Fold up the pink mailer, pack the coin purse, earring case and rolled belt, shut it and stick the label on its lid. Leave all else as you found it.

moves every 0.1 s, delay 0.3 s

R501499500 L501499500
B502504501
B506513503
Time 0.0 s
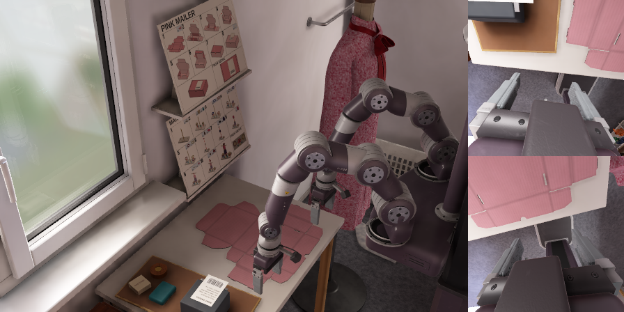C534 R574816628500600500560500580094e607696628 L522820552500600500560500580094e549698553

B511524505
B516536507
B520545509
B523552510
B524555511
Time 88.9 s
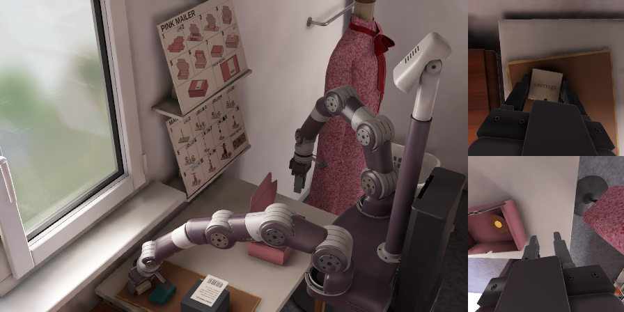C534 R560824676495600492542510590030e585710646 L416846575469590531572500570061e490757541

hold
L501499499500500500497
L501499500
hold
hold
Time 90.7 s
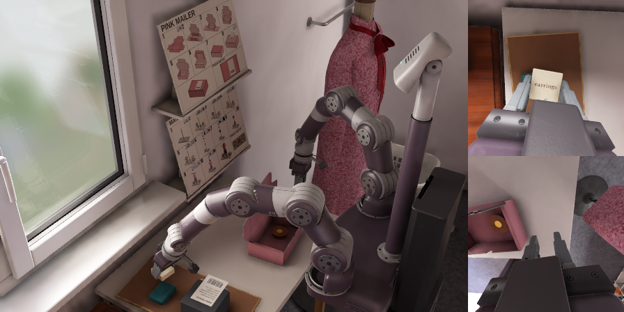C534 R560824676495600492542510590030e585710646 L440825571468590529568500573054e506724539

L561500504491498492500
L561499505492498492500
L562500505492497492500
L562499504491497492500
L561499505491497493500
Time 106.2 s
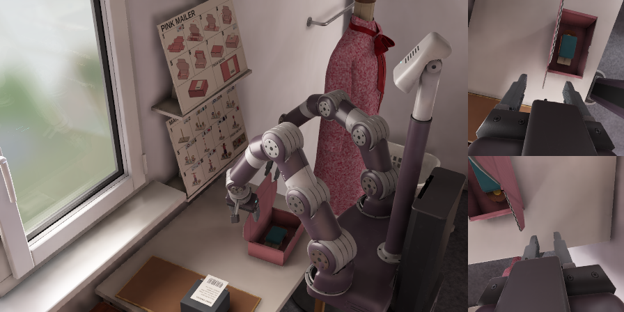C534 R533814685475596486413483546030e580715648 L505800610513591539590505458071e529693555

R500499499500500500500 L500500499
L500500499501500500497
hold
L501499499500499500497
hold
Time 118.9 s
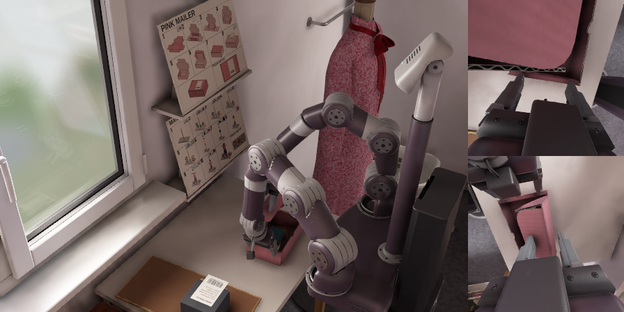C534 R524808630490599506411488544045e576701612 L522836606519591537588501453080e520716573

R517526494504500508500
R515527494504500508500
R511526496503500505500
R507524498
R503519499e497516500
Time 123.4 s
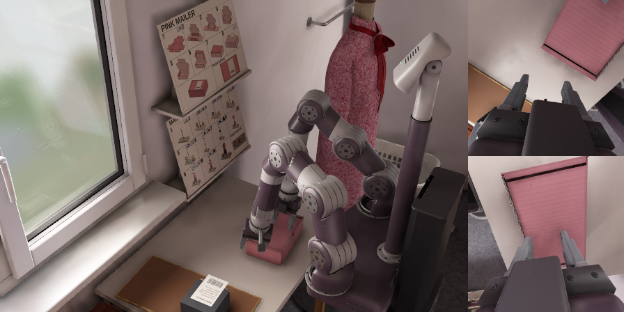C534 R540830632489599498411492545054e560705626 L512827598485596525598518490065e535708561

R503496528499500499500e503501507 L488499486494484509500e512513491
R499494535497500500477 L480497477491474515492e509513501
R499492544495500501500 L475494472489468519500e503510514
R499492547495500501491 L475494472489466520493
R499493539497500501500 L479494475490470518500
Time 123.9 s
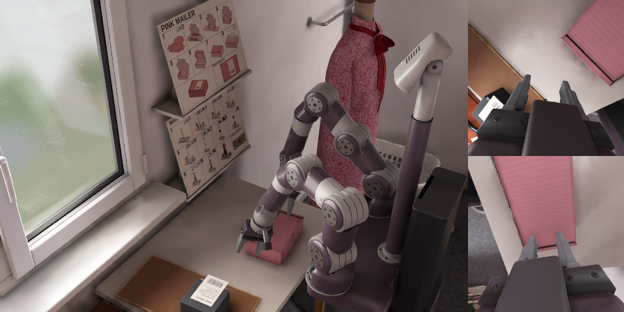C534 R543825646494600494411497545038e566703635 L507826592469594512595530512058e545716551

R499495525498500501500 L485495479492476514500
R499495516 L488496480493480512500e491513519
R499496514499500500500e501501505 L489497482493482510500e485503530
R500498508e500503504 L493499490496489506500e484494530
R500500502e500502501 Le489492522
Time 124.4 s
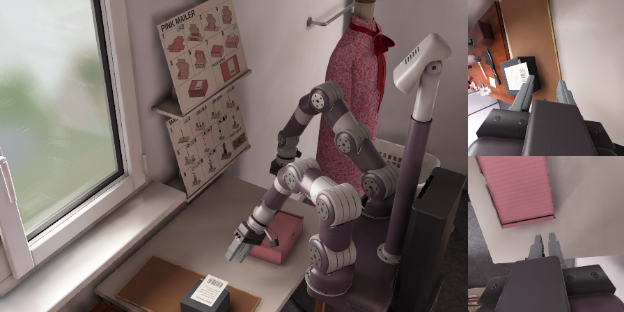C534 R542822668492599485411500545014e572707647 L494823579445578471562561549045e545723558

Re500500500 Le492491516
Re500500500 Le493492515
Re499501500 Le493493514
Re499501500 Le493494513
Re499501500 Le494494513
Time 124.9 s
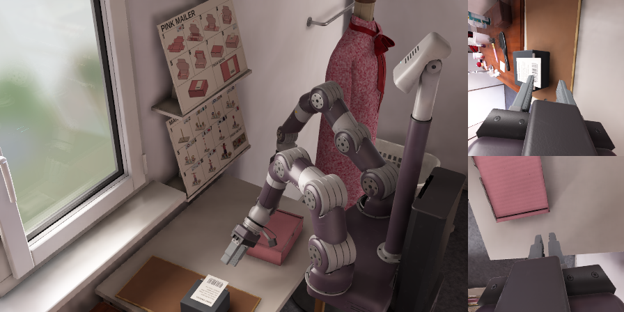C534 R542821672492598484411500545014e573708649 L491822575445571456546570555045e538721571

Re499501500 Le494495512
R501499499e500501500 Le495496511
Re500501500 Le495497510
hold
Re499502500 Le496498507
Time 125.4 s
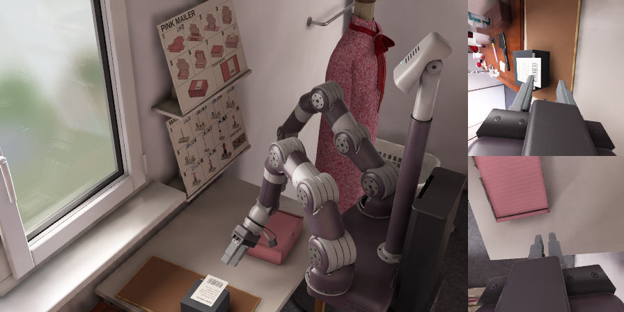C534 R542821672492598484411500545014e573708649 L491822575444571457547570554045e535718578

hold
Re501501500 Le497499505
hold
hold
L498498497499497502495
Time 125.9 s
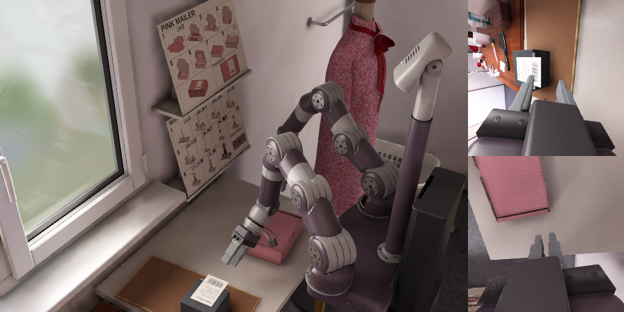C534 R542821672492598484411500545014e573708649 L491823575444571457547570554045e533716582

L493496490497489507500
L491496485496484509500
L495498489497490505500
hold
hold
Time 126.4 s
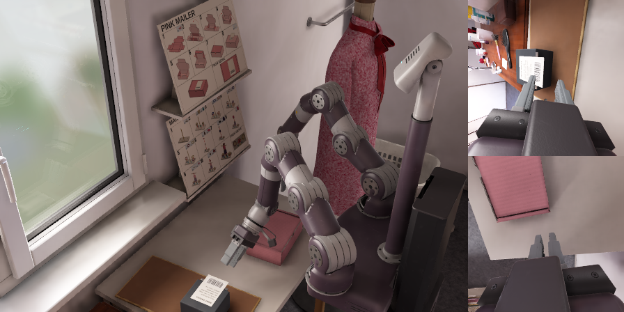C534 R542821672492598484411500545014e573709648 L490822574445569453543572555040e531718583

hold
hold
hold
hold
L494505492500499501500
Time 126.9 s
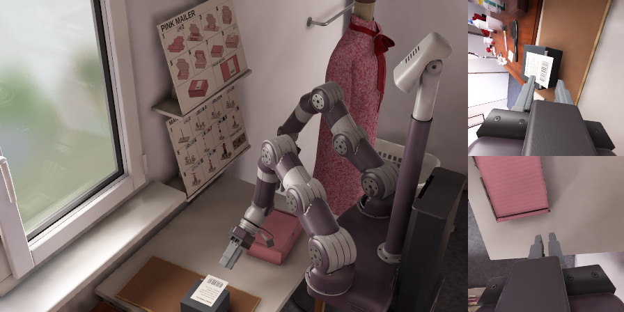C534 R542821672492598484411500545014e573709648 L489822571447564444531576557040e530720584

L488510484499499501500
L487512483
L490512486
L494508491
L497503495
hold
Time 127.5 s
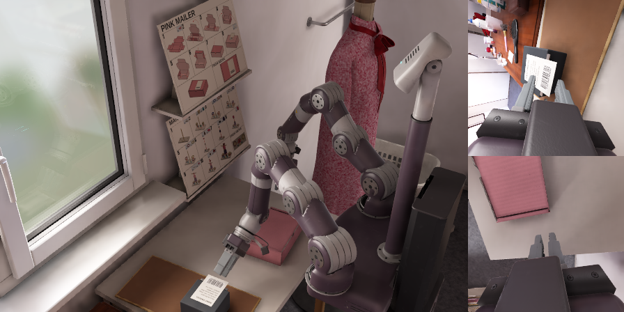C534 R542821672492598484411500545014e573709648 L484825566447563443530577557040e525723583

L500500499
hold
L500499499500500500460
hold
hold
hold
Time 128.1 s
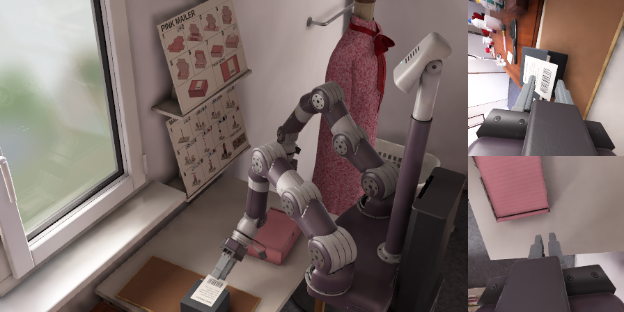C534 R542821672492598484411500545014e573709648 L482828564447563443530577557040e523725583

hold
L501504500
L501504500503500499500
hold
hold
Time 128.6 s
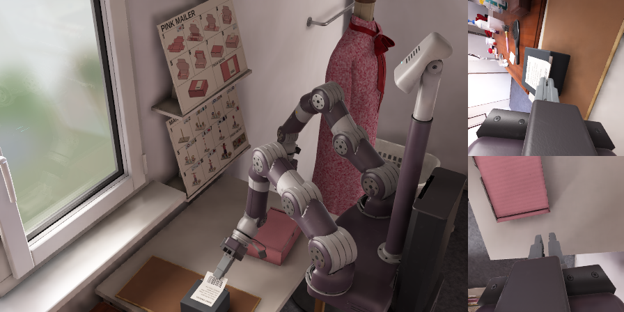C534 R542821672492598484411500545014e573709649 L482827563446561442529578555002e523725583

L500492499
L499478496
L496464492
L493456485
L491457481
L492463484500501500500
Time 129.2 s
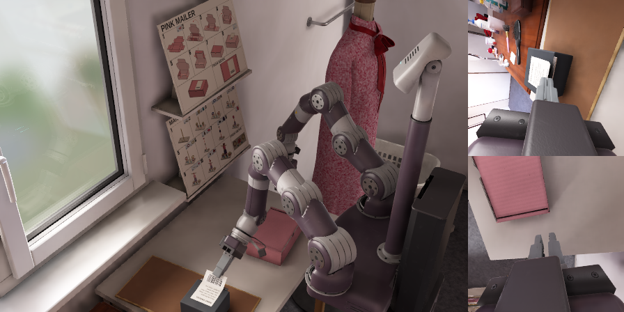C534 R541821672492598484411500545014e573709648 L482823562446562443530577556000e523721580

L501475504500509498500
L511487526500518497500
L517495541501523497500
L520500547501524496500
L522501549501524495500
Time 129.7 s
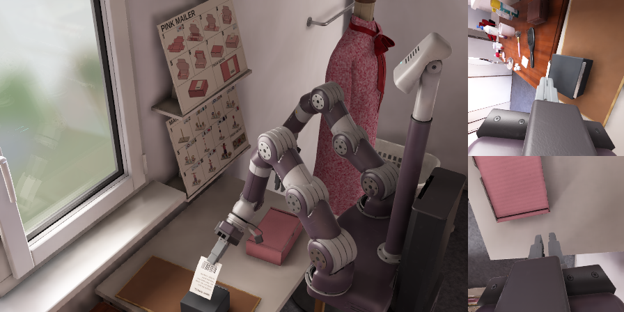C534 R542821672492598484411500545014e573709649 L479803558444564448535576555000e528703567

L523501549502524495500
L523501549502524495500
L524502549502524495500
L528502547502524496500
L532503545502524496500
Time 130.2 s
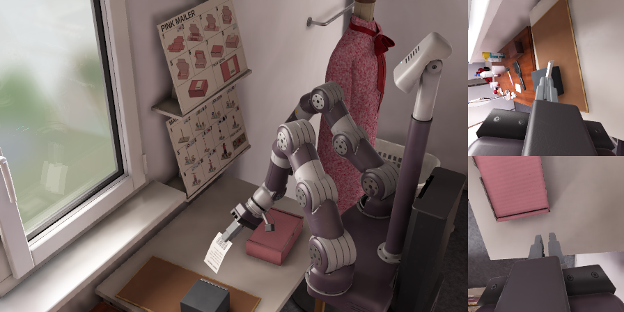C534 R542821672492598484411500545014e573709648 L488802581432569474559572537000e541699571

L535504542502524495500
L537505540502523495500
L537505540502523495500
L538504540502524495500
L539504539502524495500
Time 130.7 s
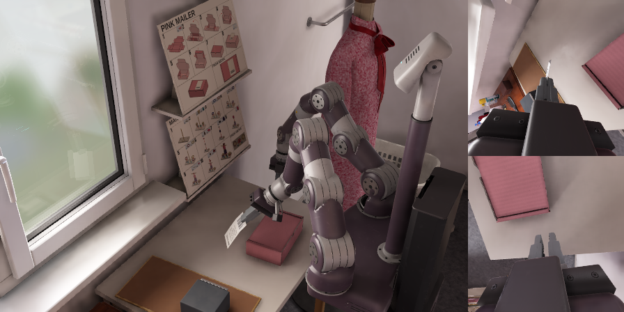C534 R542821672492598484411500545014e573709648 L506803609434575510575565505000e551699574

L538504538502523495500
L534504533501520496500
L527503526501516496500
L515501515501509497500
L505499504501503499500
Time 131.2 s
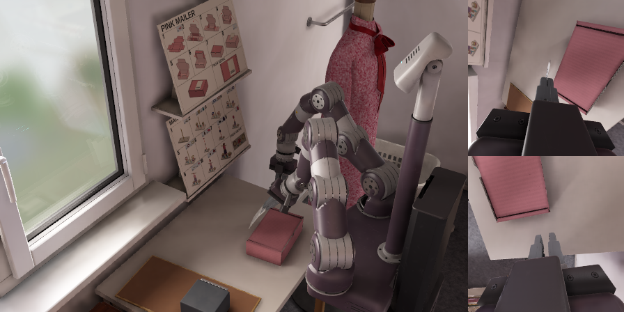C534 R542821672492598484411500545014e573709648 L526806631451579537575560473000e558700576

L501499500
hold
L500501499
L501509500
L502517501500499500500
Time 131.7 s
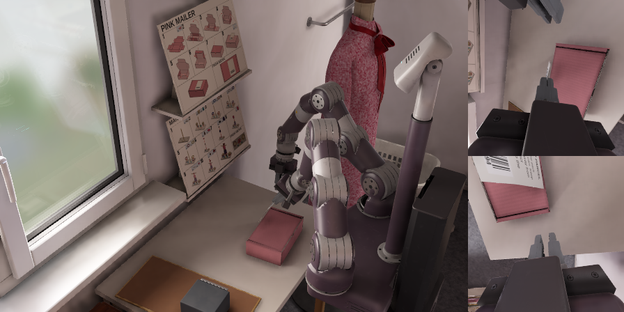C534 R542821672492598484411500545014e573709648 L534807639460580544572558462000e559701578

L507516498
L513512493
L515511490
L514512491
L513514493
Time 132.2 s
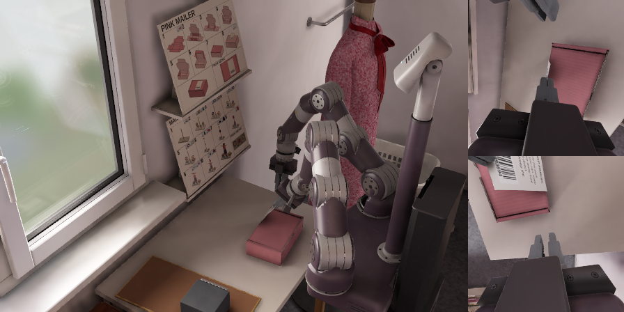C534 R542821672492598484411500545014e573709648 L535813639459580544573557463000e560706581

R499500495499499501500 L511515493
R493504478495499503500 L510516494
R487508459491500506500 L508517494
R485509450488500508500 L506517495
R485511450488499508500 L505517496
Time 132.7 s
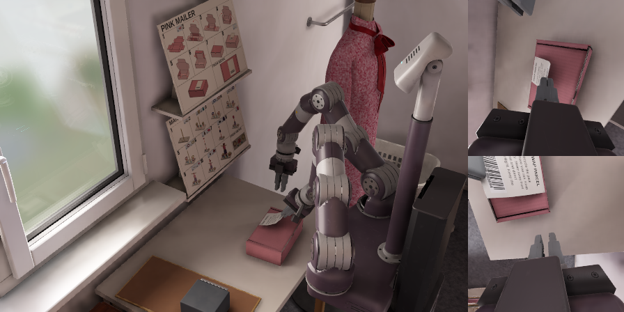C534 R542821671492598484411500545014e573709648 L542820635459580544573558463000e565710584

R485517455491499506500 L503510497
R487522462494500504500
R492520477 L500501499
R498515491
R501508498
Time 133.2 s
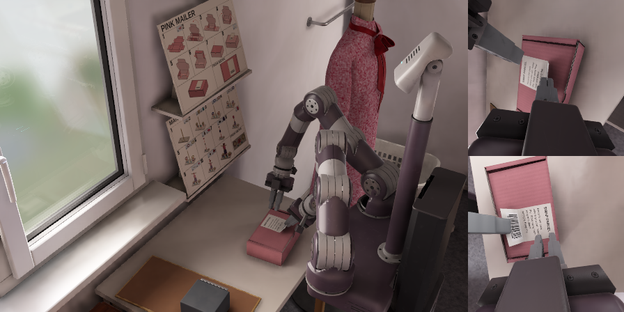C534 R534827650481593467410497544014e566712646 L545829634459580544573558463000e568717588

hold
hold
L500501499500500499516
hold
L500499499
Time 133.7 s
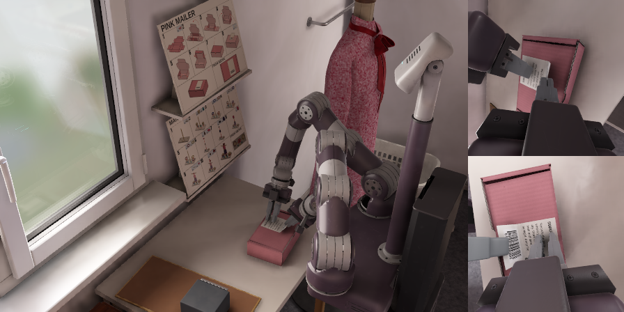C534 R531834642478591464410496544014e562717646 L546829633459580544573558463000e568717588

hold
L504497496
L511495490
L511489481500500500517
L502483471
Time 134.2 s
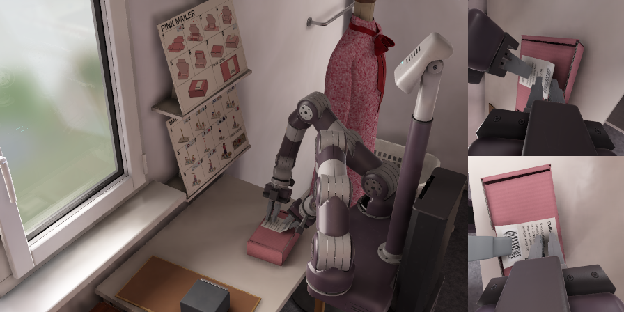C534 R531834642478591464410496544014e562717646 L546829633460580544573557463016e568717588

R501500499 L491479465500500500526
R501495499 L481479461
R504493494503500498500 L475480460500500500506
R511496485508500496500 L472482459
R517499479512500494500 L470483458499499501506
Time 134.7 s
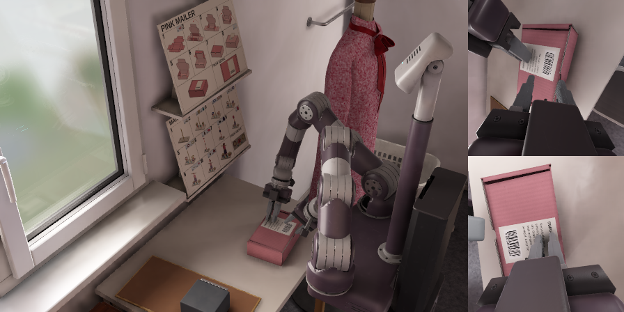C534 R531834642478591463410497544014e562717646 L547823622460580545573557463044e569709582

R519501477514500493500e497491485 L469484458e474484467
R515504483511500495500e494494485 L472486463500500500504e477487461
R508509491506500497500e494499492 L476488468e483490462
R503510498e493508500 L484491478e490493472
L493496491e497497488
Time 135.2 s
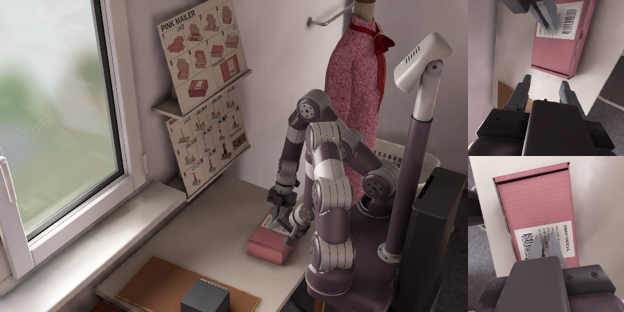C534 R536833636485596476410497544014e560710637 L534814602460580544573557462056e557698567

R500501500
R500495500
R506493497 L500499500
R517495491
R518501491
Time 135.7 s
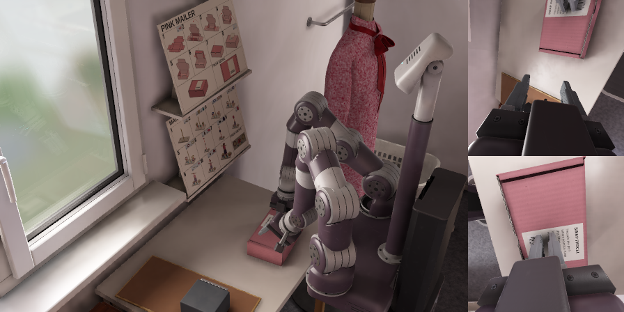C534 R539835632488598483410497544014e558711634 L525810590460580545573557462060e551696555

R510508495
R503510498
hold
hold
hold
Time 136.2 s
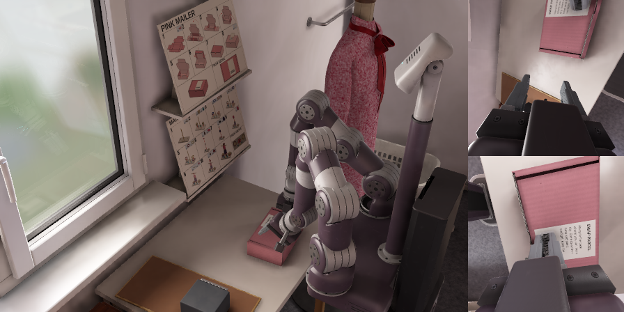C534 R545834630488598483410497544014e559710634 L525810590460580544573557463060e552695555

hold
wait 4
R501496500
R501487501499500500509
R503476508 L501499500
R509470517500500500523
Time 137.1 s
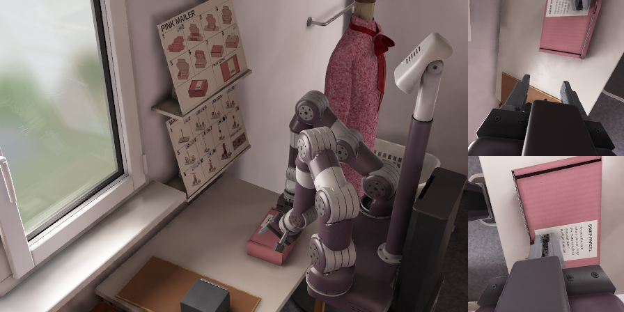C534 R545835630488598484410496544014e559710634 L525810591460580544573557463060e552695555

R514472526
R516476532500500500514
R517478534
R517478533500500500510
R515480529
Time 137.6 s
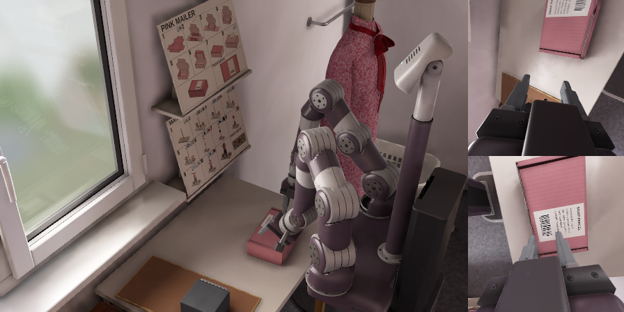C534 R549822639488598483410497544049e570700635 L525810591460580544573557463060e552695555

R512484522
R507491512
hold
R500499500
hold
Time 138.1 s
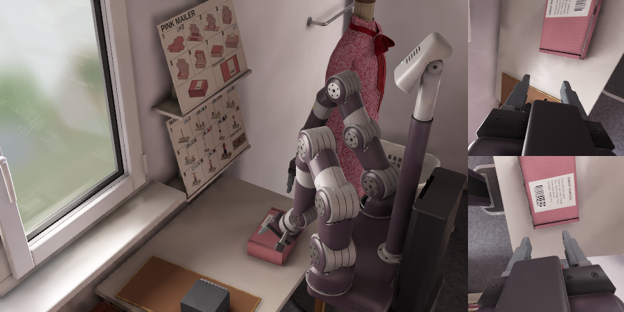C534 R557812654487598482410496544061e583694639 L525810591460580544573557463060e552695555

hold
hold
hold
hold
hold
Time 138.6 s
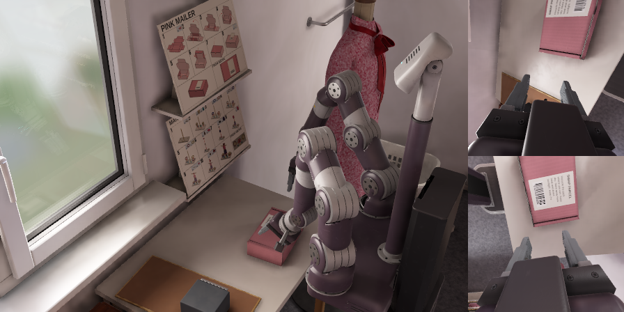C534 R557812654488598483410497544061e583694639 L525810591460580544573557463060e552695555

hold
hold
hold
hold
hold
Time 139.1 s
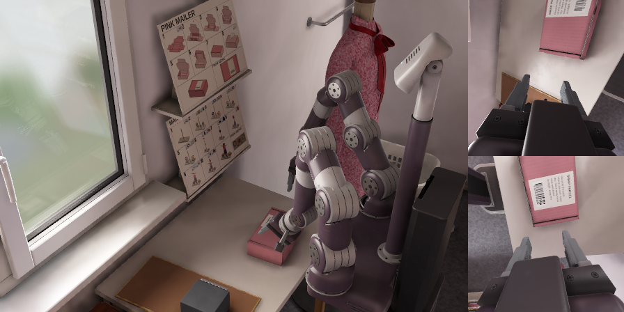C534 R557812654488598483410497544061e583694639 L525810591460580544573557463060e552695555

done
